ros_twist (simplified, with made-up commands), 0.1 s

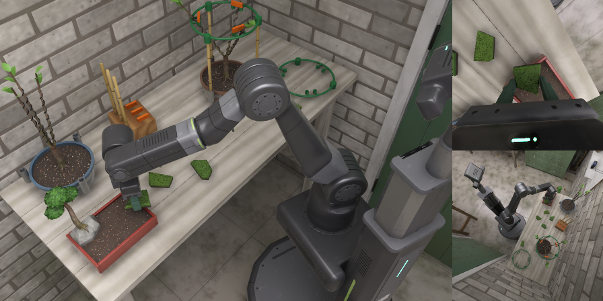R 286 524 91, 0 0 -100, -97 24 0, 50. Base. Camera -442 607 1062, 59 -30 -75, -47 -88 -2

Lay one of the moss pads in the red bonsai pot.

twist: {linear: {x: -0.085, y: 0.102, z: 0.016}, angular: {x: 0.00, y: 0.00, z: 1.14}}
gripper: {position: 0.047}
cmd_vel: {linear: {x: 0.000, y: 0.000}, angular: {z: 0.00}}
